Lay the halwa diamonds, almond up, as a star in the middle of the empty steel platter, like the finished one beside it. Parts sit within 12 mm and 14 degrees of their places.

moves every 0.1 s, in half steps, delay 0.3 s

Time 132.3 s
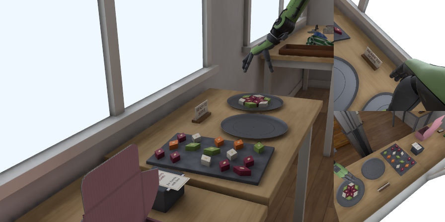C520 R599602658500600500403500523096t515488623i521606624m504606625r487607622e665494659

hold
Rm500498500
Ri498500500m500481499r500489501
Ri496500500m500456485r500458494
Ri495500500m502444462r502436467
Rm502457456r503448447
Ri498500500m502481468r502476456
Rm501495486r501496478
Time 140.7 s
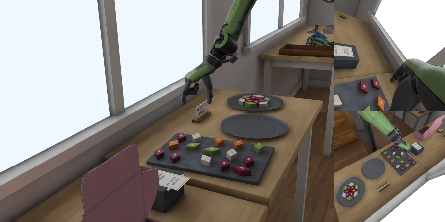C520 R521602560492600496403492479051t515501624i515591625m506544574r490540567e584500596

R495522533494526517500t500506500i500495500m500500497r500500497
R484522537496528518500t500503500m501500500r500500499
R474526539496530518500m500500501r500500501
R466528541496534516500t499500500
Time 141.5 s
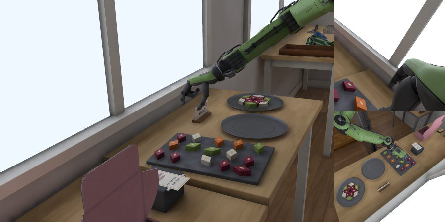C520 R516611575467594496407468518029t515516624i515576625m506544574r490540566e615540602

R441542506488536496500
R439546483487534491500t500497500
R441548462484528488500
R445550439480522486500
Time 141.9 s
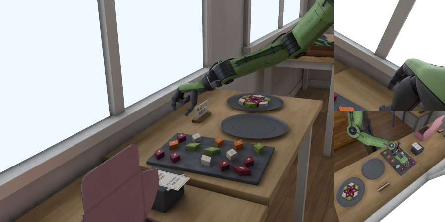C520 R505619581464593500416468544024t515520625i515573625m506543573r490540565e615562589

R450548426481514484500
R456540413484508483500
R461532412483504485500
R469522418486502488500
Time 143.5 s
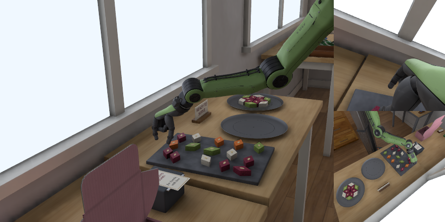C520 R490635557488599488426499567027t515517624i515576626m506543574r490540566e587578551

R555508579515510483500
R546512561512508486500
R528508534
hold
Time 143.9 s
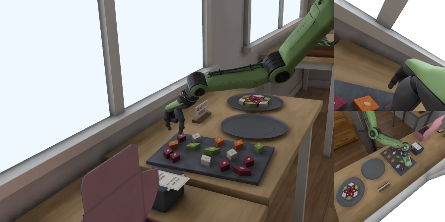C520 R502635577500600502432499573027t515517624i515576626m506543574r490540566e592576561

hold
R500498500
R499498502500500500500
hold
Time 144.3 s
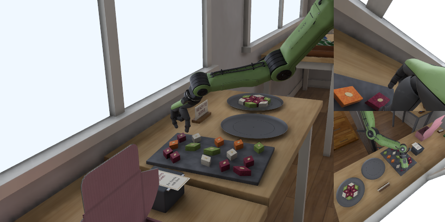C520 R507637583505600505434499575027t515517624i515576626m506543574r490540566e595575565

R500514500500498500500
R499536497497494501500
R499548497496494503500t500506500i500494500
R501540498496498504500
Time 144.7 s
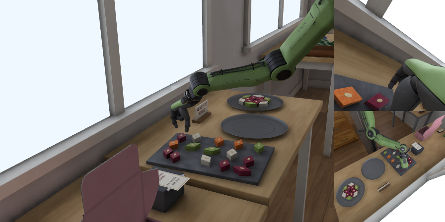C520 R507637583505600505434499575027t515517624i515576626m506543574r490540566e594575565

R501524498i500494500
R502510501499500502500t500504500i500494500
Rt500504500i500494500
Rt500504500i500493500
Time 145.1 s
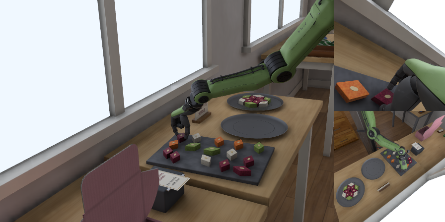C520 R507645583503600502432500573019t515523624i515570626m506543574r490540566e594576563

Rt500503499i500495498r500500499
Rt500505499i501493498m500500497r500500497
Ri501494498
R500486500t500509499i501493499m500500497r500500497
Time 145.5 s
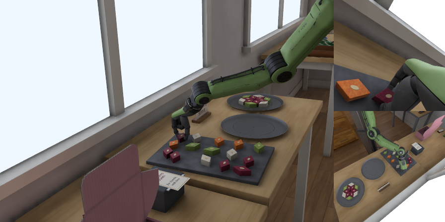C520 R507646583503600502431500573017t515524625i515568626m506543574r490540566e594576563

R500466500504502497500m500500497r500500497
R515452514507508499500
R543452539508520506500i501492498m500500497r500501497
R571464560507530513500
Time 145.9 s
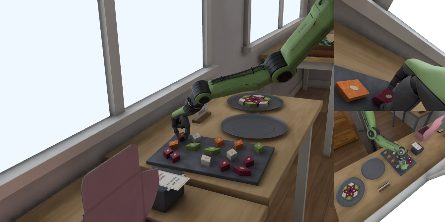C520 R507644583503600503432500573016t515524625i515567626m506544571r490540563e594576563

R586478565506532519500m500500497
R592490562504530520500
R593496555502528519500
R590500547500526518500
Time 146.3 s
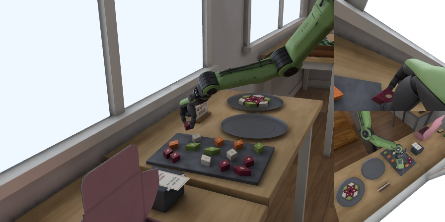C520 R516635592498600508444492582016t515524625i515567626m507544568r490541559e602574572

R590502543497524519500
R591502537496524518500
R591502528494524517500
R592502521492522516500
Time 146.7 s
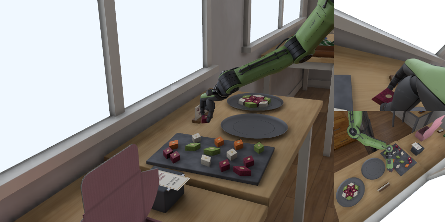C520 R537634604484598511464484592016t515524625i515567626m507544566r490541559e621562590

R591502514490522515500
R595504507487522513500
R600508501483524512500
R595514498482522509500
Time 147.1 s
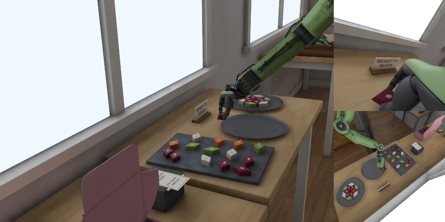C520 R554634609475596509479485597016t515524625i515567626m507544566r490541559e629552597

R580520495484520505500
R556520495487514503500
R529512496493508501500
hold
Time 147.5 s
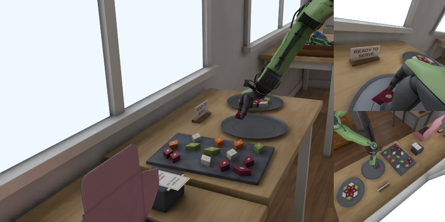C520 R574637609468595502497497600016t515524625i515567626m507544566r490541559e634538604

hold
hold
R500522500500500496500
R500542500499500493500
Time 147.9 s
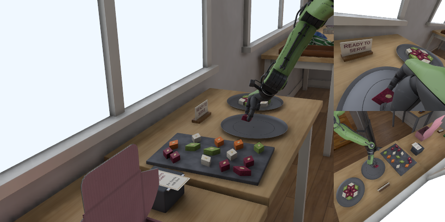C520 R578638609468595500500500600016t515524625i515567626m507544566r490541559e636538604

R500546500499502493500
R498536499501500494500
R498524499501500494500t502508498
R498514499t501506499i500494499
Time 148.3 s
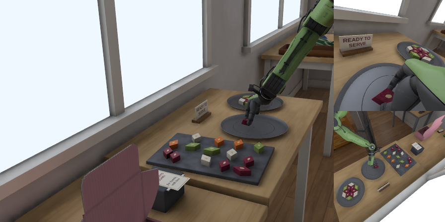C520 R578645609471596500501500600016t515524625i515567626m507544566r490541559e640547599

Rt500502500i500498500
Rt499499500i500501500
Rt499498500i500502500
Rt499497500i500503500
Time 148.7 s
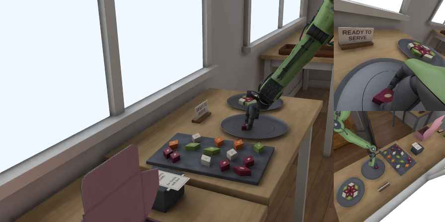C520 R578648609474597500501500600016t516524625i515567626m507544566r490541559e642551597

Rt500496500i500504500
Rt500498500m500500502r500500501
Rt500500499m500500505r500499504
R500496500m500500506r500499505
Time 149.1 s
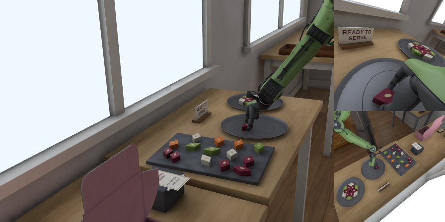C520 R578648609474597500501500600020t515521625i515570626m507544566r490541559e642551597

R499476497500498504500t500501500m500500505r500499505
R498454490502496505500t500498500i500503499
R490442466504484497500t500497500m500500502r500500502
R481444439505472489500
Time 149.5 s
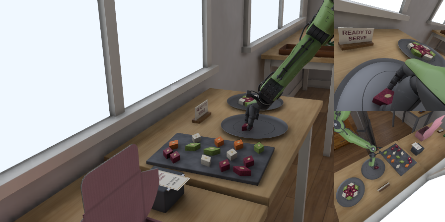C520 R578648609473596500501500600022t515521624i515573626m507543571r490540563e642551597

R476458423504464487500
R477476421501464485500
R477490421499464484500
R478496422498462486500
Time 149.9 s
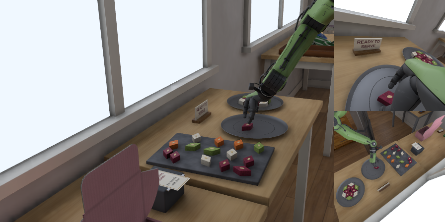C520 R575637600476597499486497599026t515518624i515575625m507543574r490540566e637541602

R477500421498462486500
R476500423497462487500
R473500424498460490500
R471500423498460490500
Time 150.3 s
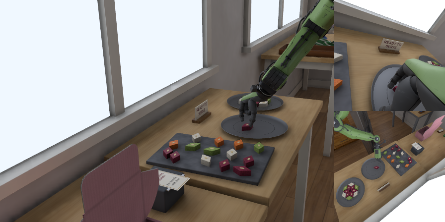C520 R571634584488599494461500592027t515518624i515575625m507543574r490540566e638546600

R469502422500460491500
R469500424499460493500
R468500426500458496500
R465500427502458496500
